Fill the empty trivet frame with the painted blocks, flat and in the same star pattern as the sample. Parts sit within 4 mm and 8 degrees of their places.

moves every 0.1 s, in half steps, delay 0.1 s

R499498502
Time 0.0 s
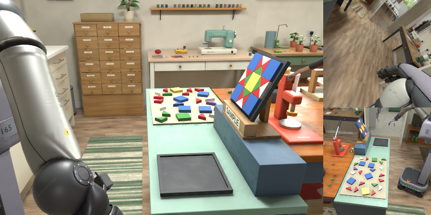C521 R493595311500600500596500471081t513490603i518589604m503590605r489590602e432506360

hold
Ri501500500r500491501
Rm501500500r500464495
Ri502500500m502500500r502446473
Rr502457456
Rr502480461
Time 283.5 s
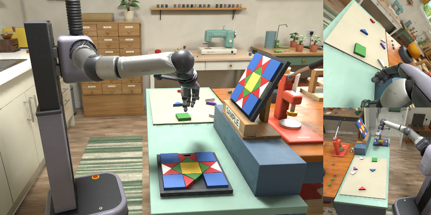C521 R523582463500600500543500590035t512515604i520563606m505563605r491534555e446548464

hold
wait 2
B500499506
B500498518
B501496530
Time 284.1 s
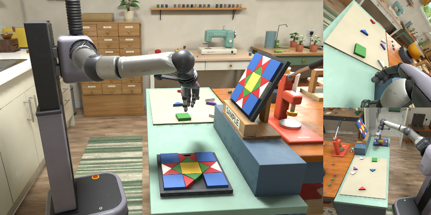C521 R523582464500600500542500591035t512515604i520563606m505563605r491534555e446548464

B501495541
B501494552
B502493561
B502492568
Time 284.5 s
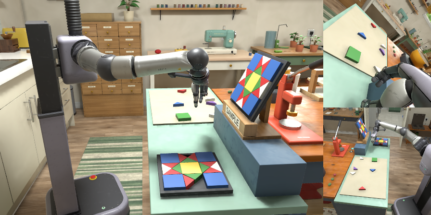C521 R536582480501600501529499596035t512515604i520563606m505563605r491534555e463548473

R506500516 B502491573
B502491577
B502491578
B501490576
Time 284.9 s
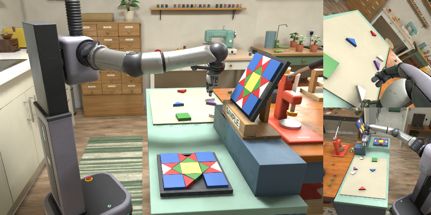C521 R551581509500600500510500600035t512515604i520563606m505563605r491534555e479548485

B501490572
B502492567
B502493560
B501494551
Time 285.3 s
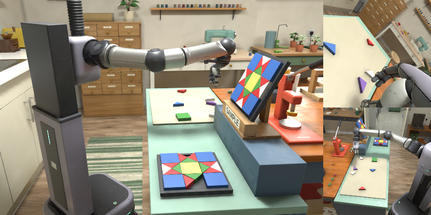C521 R561582546500600500486500599035t512515604i520563606m505563605r491534555e498548507

B500495540
B500497528
B500498515
hold
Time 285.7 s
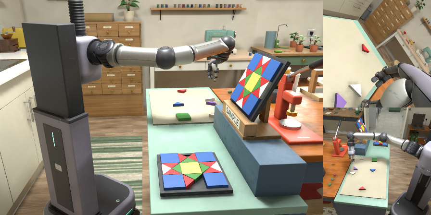C521 R562581562500600500476500597035t512515604i520563606m505563605r491534555e503548515

hold
hold
hold
hold
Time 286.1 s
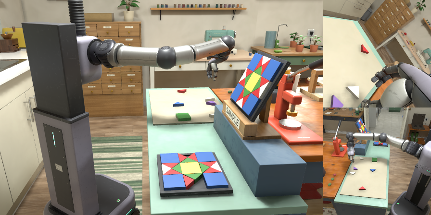C521 R562581564500600500475500597035t512515604i520563606m505563605r491534555e503548516

R498536510
R499568519
R498594535500498500500
R499598548
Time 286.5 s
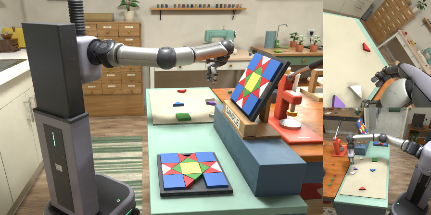C521 R562590566500600500475500597035t512515604i520563606m505563605r491534555e504548516

R498596552500498500500
R499586548500498500500
R499568533
R498548520
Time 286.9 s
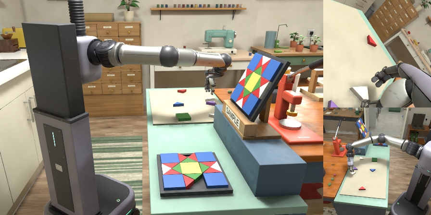C521 R562604573500600500473500596035t512515604i520563606m505563605r491534555e506547521

R498526510
hold
R498504503
hold
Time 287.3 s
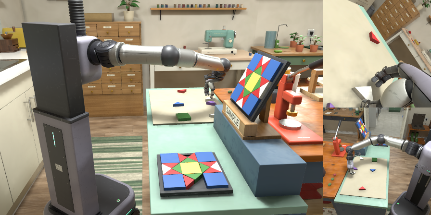C521 R562608575500600500473500596035t512515604i520563606m505563605r491534555e507548524

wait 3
R498502503
hold
hold
R498514503t500505500i500494500m500495500
R498526503
R498526503i500494500m500495500
Rt500504500i500494500m500495500
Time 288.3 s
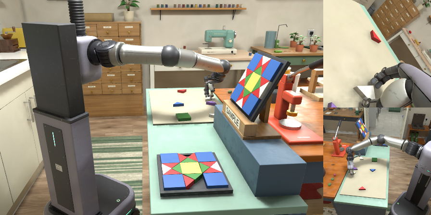C521 R562611575500600500473500596026t513519604i520558606m505558605r491534555e507548525

Ri500494500m500495500
Rt500504500i500494500m500495500
Rt500499500i500497500m500495500
Rt500504499i500498499m500499499
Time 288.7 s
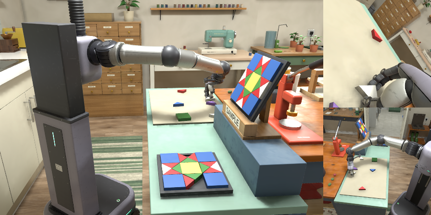C521 R562612575500600500473500596020t512520605i520553606m505554606r491534555e507548525

Rt501509498i499496498m500498498r500500498
Rt501514497i499495498m500497498
Rt501512497r500500497
Ri499494498m500495498
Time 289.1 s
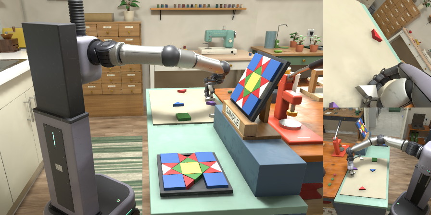C521 R562612575500600500473500596018t512522604i520552605m505554605r491534553e507548525

R498494503r500500498
R497484501r500500498
R497468501
R496452502r500500498
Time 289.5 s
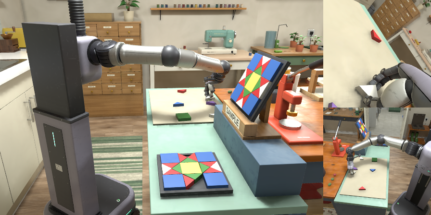C521 R562610575500600500473500596018t512522604i520552605m506554605r491534551e507548525

R498444503
R498444503r500501498
R498454503
R498472503
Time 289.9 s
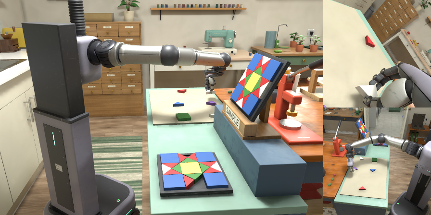C521 R562601575500600500473500596018t512522604i520552605m506554605r491534549e506547522

R498488503r500501499
hold
hold
hold
B501501496
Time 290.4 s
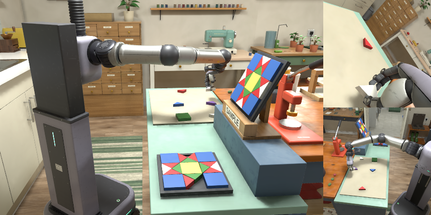C521 R562598575500600500473500596018t512522604i520552605m506554605r491536548e506546522

B505505485
B511510469
B517514453
B521517442
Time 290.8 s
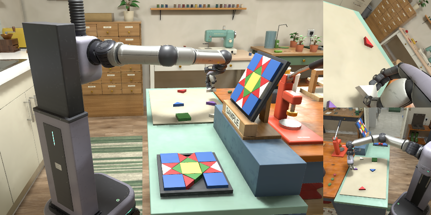C521 R563598568500600500479500598018t512522604i520552605m506554605r491536548e502546518

B523520435
B524520432
B524520433
B522519440
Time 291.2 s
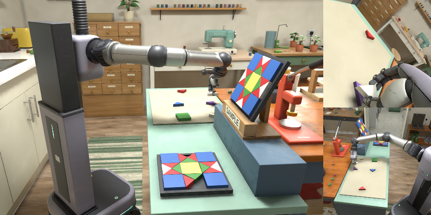C521 R561597552500600500496500600018t512522604i520552605m506554605r491536548e494546512

B517515451
B511510465
B505505482
R499500502
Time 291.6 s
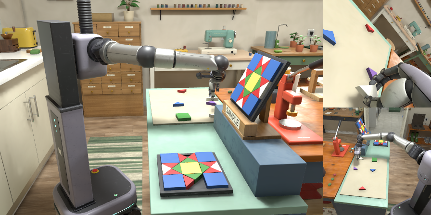C521 R558598537500600500512500599018t512522604i520552605m506554605r491536548e485547508

Rt502511498m499495499r500501499
hold
hold
hold
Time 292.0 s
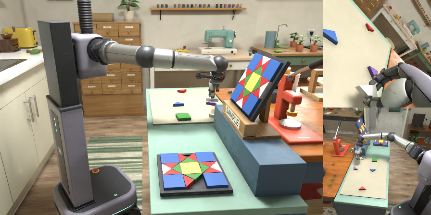C521 R558598536500600500512500599018t513522604i520552605m505553605r491537547e485547507

hold
hold
R491502496500506500500
R481502489500514500500
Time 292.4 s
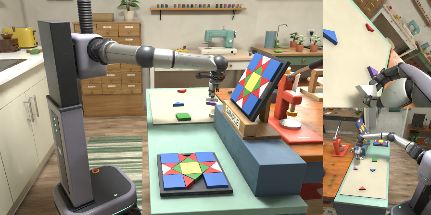C521 R558598536500600500512500599018t513523605i520552605m505553605r491537547e485547507

R461502475500528500500
R442500464500542500500
R422500451500558500500
R410500440500570500500
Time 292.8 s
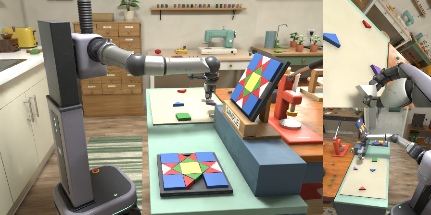C521 R549598530500600500534500594018t513523605i520552605m505553605r491537547e471557497

R405500429500576500500
R406500425500580500500
R410500423500580500500
R414500423500580500500t500511496m501496498
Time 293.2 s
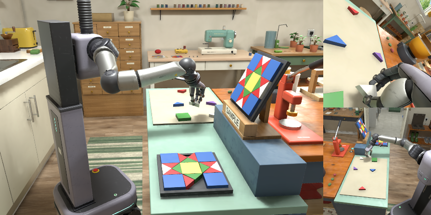C521 R535598519500600500568500573018t513523605i520552605m505553605r491537547e452568491

R421500421500580500500e382522498
R428502418500580500500e396516506
R437502415500580500500e410512510
R447502415501578503500e427504510
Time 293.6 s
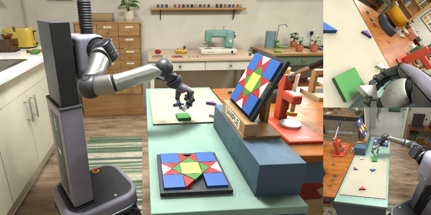C521 R522598505501600500594499533018t512523604i520552605m506554605r491537547e431572490

R459502423501570503500e443484504
R470502431499560502500e452426489
R477502438500554500500e459360479
R482502431500558500500e473336479
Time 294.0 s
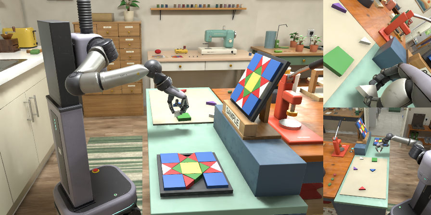C521 R514598490500600500599500489018t512523604i520552605m506554605r491537547e417563489

R484500418500566500500e487374491
R490500405500574500500
R497500396498578499500
R503502390498580499500
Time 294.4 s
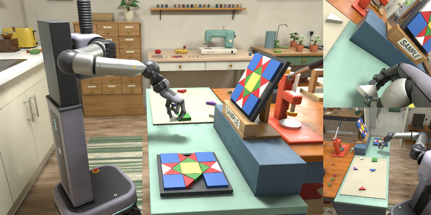C521 R512598474500600501587500450018t512523604i520552605m506554605r491537547e417547488

R509502389498580499500t502511498
R515502387500582500500
R521502386499582502500
R525508386499580502500
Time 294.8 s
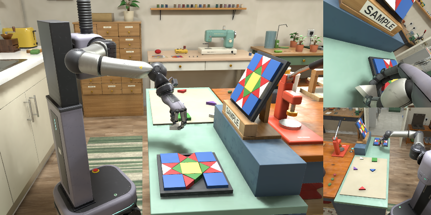C521 R514598454500600501554501416018t513523604i520552605m506554605r491537547e427547486

R526518392499576502500e602514498
R523532407497564501500
R520542426497552501500
R514542451497534501500
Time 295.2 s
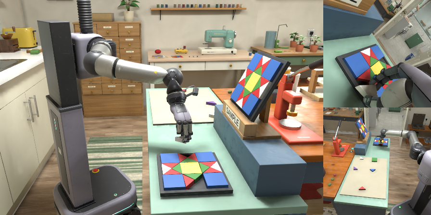C521 R518601439500600501520501402018t513523604i520552605m506554605r491537547e439548486

R508534474498520499500
R504522491
R501512498
hold
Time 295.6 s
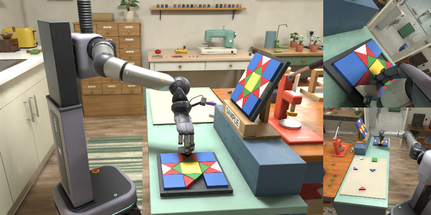C521 R520607433501600500508500400018t513523604i520552605m506554605r491537547e448550487

hold
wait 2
R499502502500502500500
R499506502
R499510502
